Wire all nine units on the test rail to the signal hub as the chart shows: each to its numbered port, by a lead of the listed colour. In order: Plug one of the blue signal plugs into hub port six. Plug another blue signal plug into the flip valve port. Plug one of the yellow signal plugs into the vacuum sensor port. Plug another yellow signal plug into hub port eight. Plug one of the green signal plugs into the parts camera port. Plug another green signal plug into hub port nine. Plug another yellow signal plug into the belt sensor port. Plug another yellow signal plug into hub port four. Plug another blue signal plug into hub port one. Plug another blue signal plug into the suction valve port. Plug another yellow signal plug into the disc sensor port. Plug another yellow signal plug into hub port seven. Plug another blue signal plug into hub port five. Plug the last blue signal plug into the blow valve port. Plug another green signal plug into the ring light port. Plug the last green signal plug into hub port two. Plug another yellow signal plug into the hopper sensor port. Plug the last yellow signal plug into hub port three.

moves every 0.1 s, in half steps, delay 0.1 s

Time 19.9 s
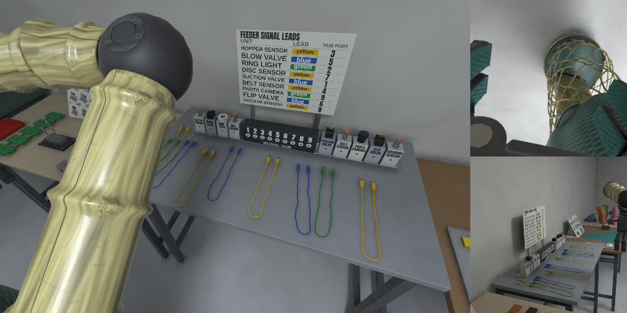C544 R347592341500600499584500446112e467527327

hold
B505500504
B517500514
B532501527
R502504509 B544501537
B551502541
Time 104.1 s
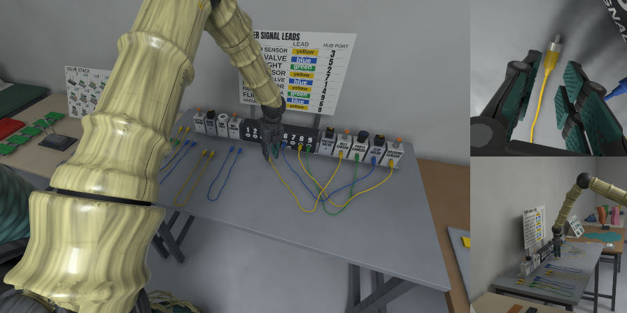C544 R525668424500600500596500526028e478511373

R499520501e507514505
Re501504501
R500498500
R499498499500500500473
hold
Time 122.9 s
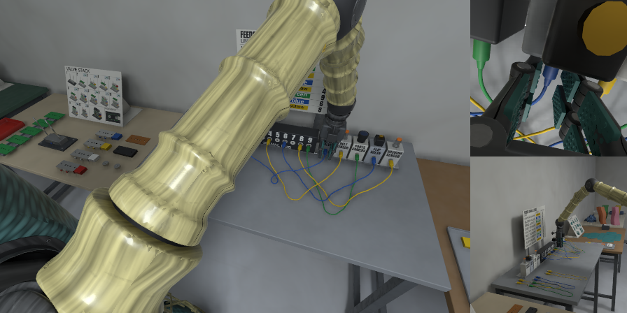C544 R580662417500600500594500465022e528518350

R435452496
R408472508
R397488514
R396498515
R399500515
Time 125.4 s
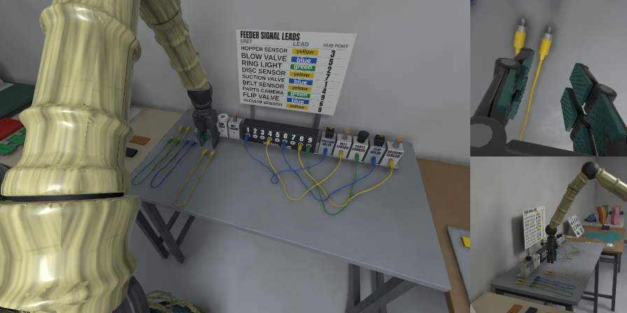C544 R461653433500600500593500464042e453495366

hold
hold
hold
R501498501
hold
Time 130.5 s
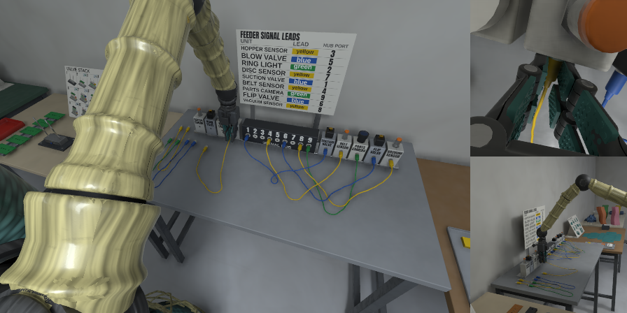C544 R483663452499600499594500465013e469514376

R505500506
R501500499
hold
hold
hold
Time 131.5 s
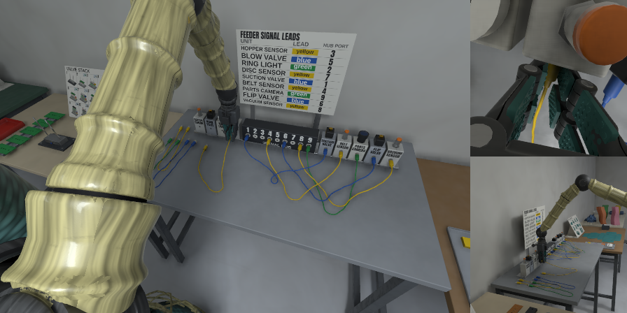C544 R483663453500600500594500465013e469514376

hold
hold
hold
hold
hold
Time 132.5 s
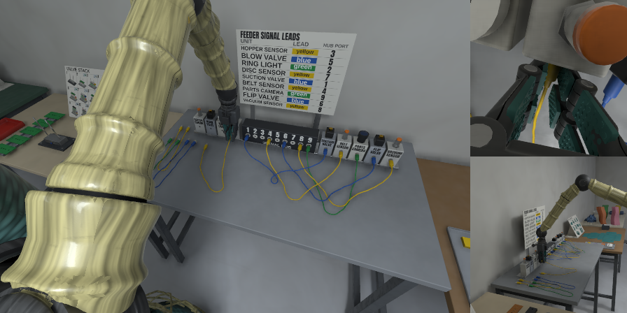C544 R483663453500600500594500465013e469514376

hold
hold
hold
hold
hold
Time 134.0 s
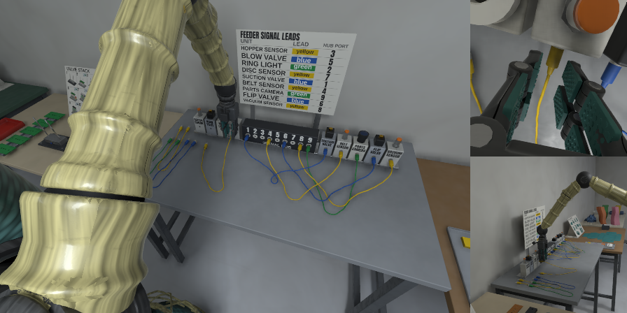C544 R482656451500600500594500465034e468509373

R399486489499488499500
R397496493499486499500e456488496
R411500494500488500500e479494497
R435498494500492500500e497496497
R462498496499496501500
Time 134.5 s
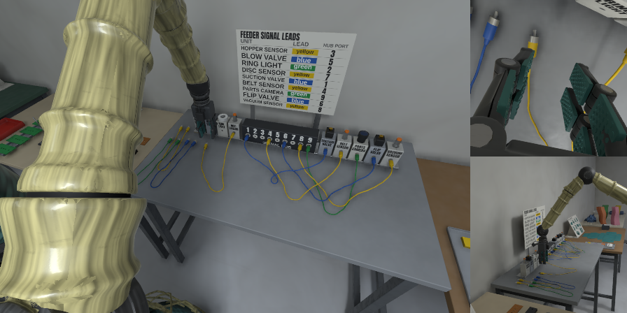C544 R456653448501600500597499476042e456502371

hold
hold
hold
R494530500501494501485
R487564501500488500500
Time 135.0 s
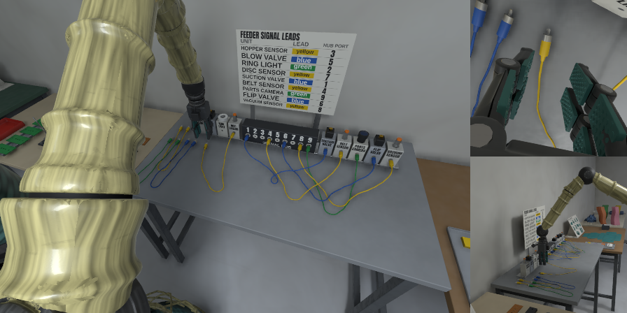C544 R453653448500600500597500477042e457502371

R489582499500490500500
R496578501500494500500
R499560499
R500540497
R499520499
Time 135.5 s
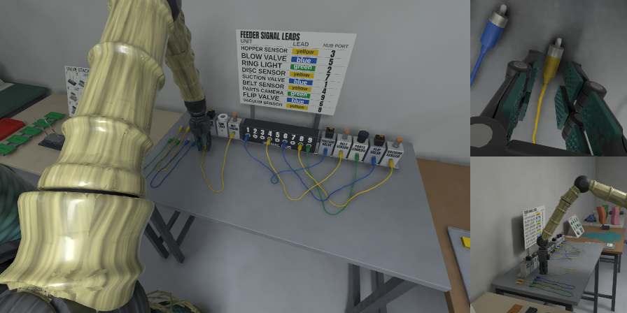C544 R451672448500600499599500484027e457516378

hold
hold
R501498499501500499473
hold
hold
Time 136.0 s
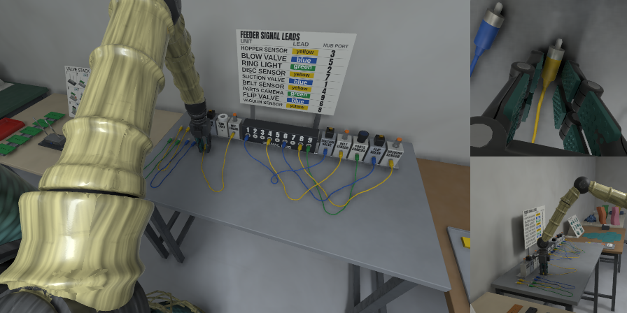C544 R452674448500600500599500484015e456518379

hold
R501496499
R513478496
R529458493500502500500
R557448486499504501500
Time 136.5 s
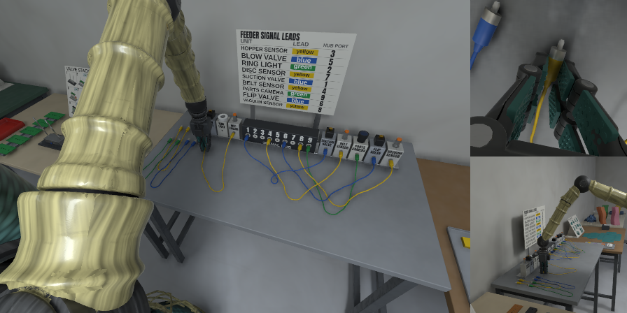C544 R454671448501600500599499484013e457516378

R583450479499506501500
R595454474499506501500
R596456476500506500500
R598470474500506500500
R601486475500506500500
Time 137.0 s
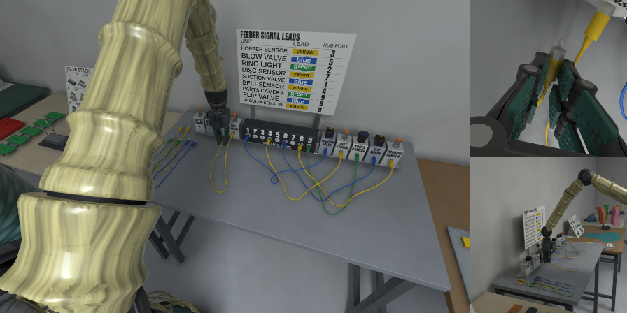C544 R477658442500600500598500478013e471504370

R605498473499506499500
R606500475499506499500
R603500475500506500500
R602500473500506500500
R604500472500506500500e568504474
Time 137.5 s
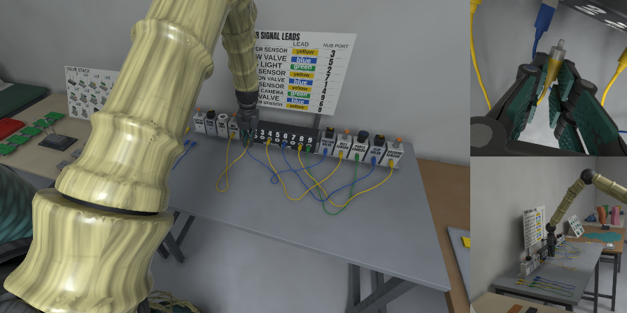C544 R505657435499600500596501473013e490503364

R605500473501506499500e568506471
R603498475500506497500e564508472
R603498475499506499500e561510472
R601500475500506500500
R593508476500506500500
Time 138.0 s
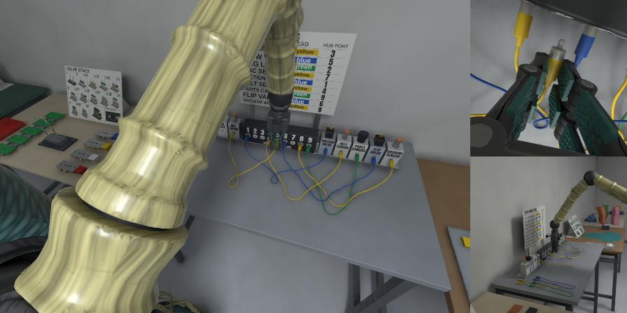C544 R533657427500600500595500467013e508505356

R566520484
R535532491499502499500
R511524498500502497500
hold
R499498499
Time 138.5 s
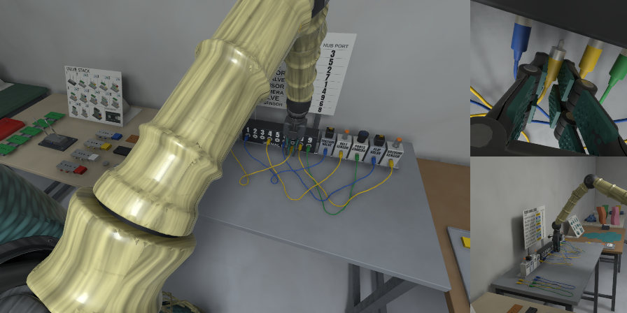C544 R546663424500600500594500465013e518511354

hold
hold
hold
hold
hold
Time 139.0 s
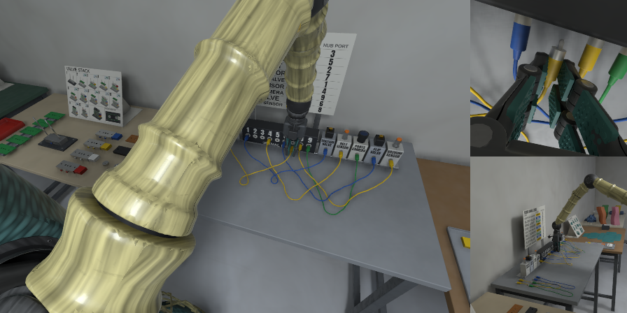C544 R546663424500600500594500465013e518511354

R500498506
R501500510
R502502511
R502500511
R502498511
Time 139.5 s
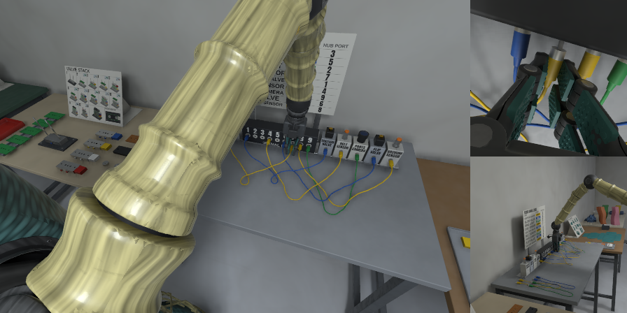C544 R547663426500600500594500465013e517512355

R501498510
R504498510
R505498512
R506498513
R506498513
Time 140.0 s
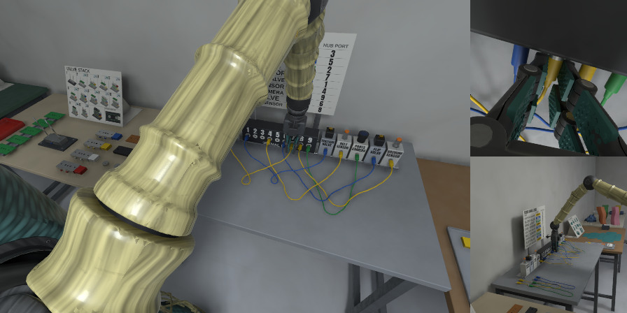C544 R547663428500600499594500465013e518514356

R508498515
R507500510
R501500501
R501500499
R501498499
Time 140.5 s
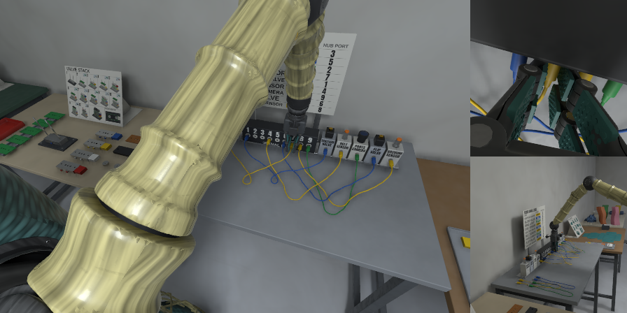C544 R547663429500600500594500465013e518514356

hold
hold
R501498499500502500514
R501498499500502500509
hold
R497500500
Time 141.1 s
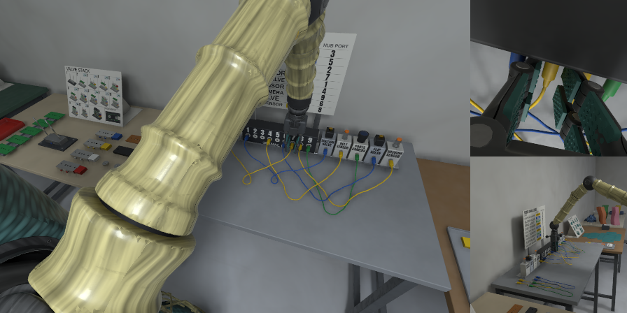C544 R548663429500600500593500464022e518514356

R495486497
R491460490
R469446490500500500520
R432454502500502500500
R403474517500504500500
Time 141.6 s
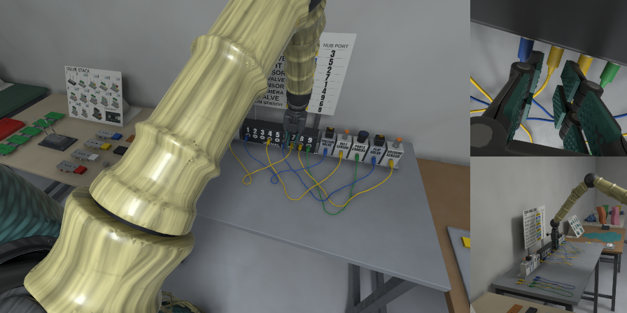C544 R545656428500600500593500464027e515508354

R392492526
R394500525500502500500
R395500524500504500500
R395498524500504500500
R392498526499504501500
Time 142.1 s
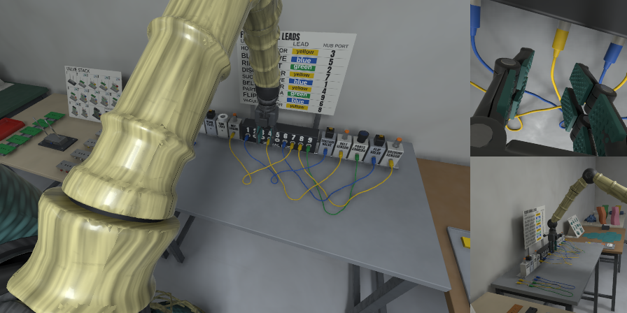C544 R518653433500600500592500461043e497501360

R395500527499504501500
R395500527500504500500
R394500525
R394498525500502500500
R394500525501504501500
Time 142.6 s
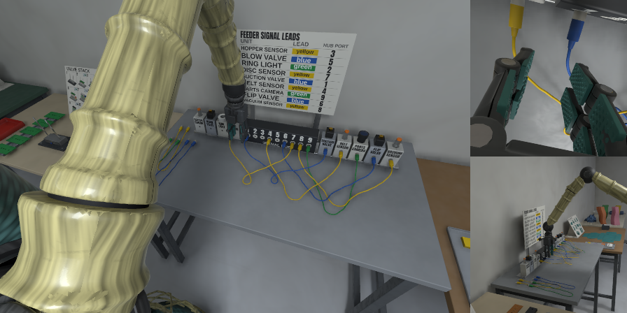C544 R489653441501600500591499458043e476500367

R397500525501504501500
R397500525500504500500
R394500525e438510512
R394500525500504500500e464512511
R397500525e484516509
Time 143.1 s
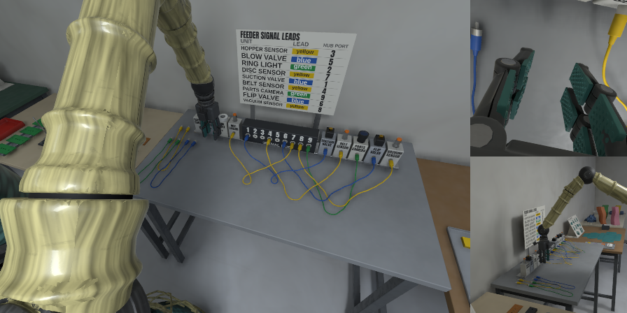C544 R460653448501600500589499455043e457502371

R410500522500502503500e498518510
R425500518500502503500e508518509
R450498513e511512506
R476500506e508506503
Re506500500
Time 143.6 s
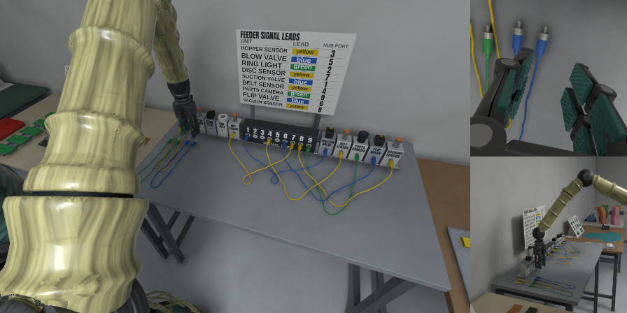C544 R437653453500600499588500453043e455507373

hold
hold
R496530504500500500484e505524512
R490562507500498500500e517552525
R491582505e514564528
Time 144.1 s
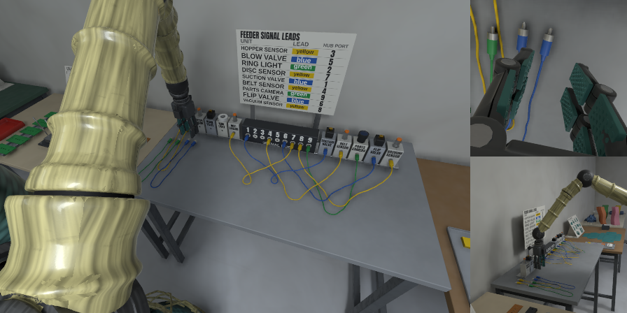C544 R436655454500600500588500453040e456509375

R496578504501498499500e501558526
R497562500e496544520
R499540499e495528512
R499520499e497514505
R501508499e499504501
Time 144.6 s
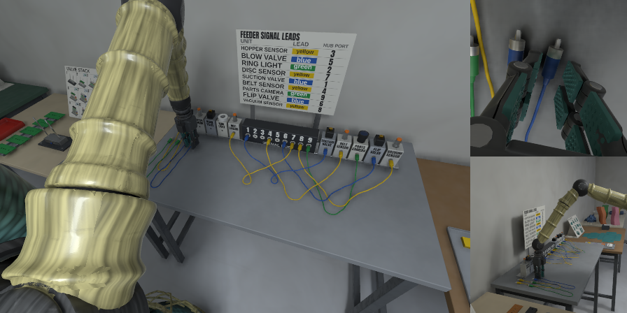C544 R435673454500600500589500455027e457522381

hold
R499498499500500500474
hold
hold
hold
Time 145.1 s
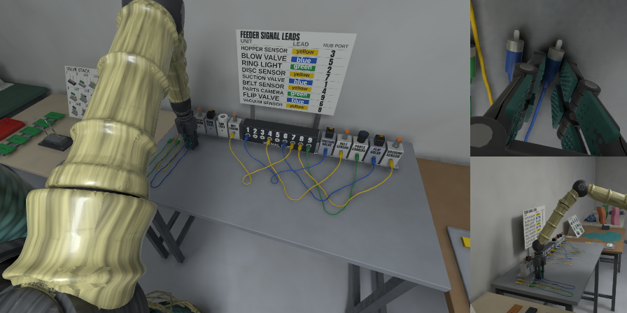C544 R435674454500600500589500454014e457523381

R501496499
R510478496
R524456494
R556452485500498500500
R586460477499496501500
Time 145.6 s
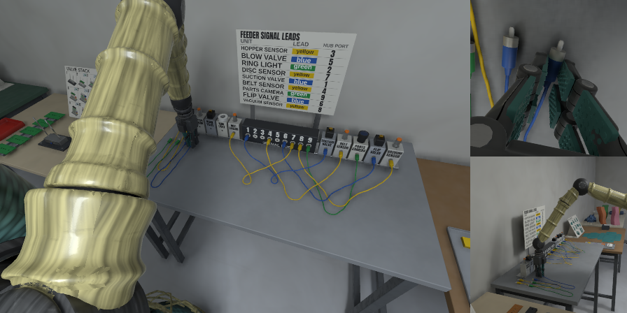C544 R438669454501600500589500454014e458519379

R601470474499496501500
R602470476500496500500
R601470475500496500500
R599472473
R602484473500498500500e577486469
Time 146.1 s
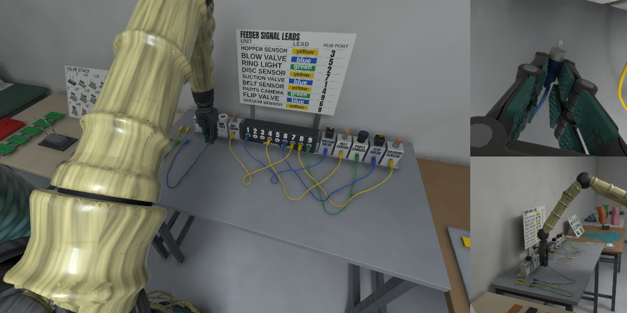C544 R463660447500600500591500458014e477509372

R605490476500496500500e577492469
R605496473e574496472
R604496472499496499500e570498470
R602498473e570502470
R603500475500496500500e568504468
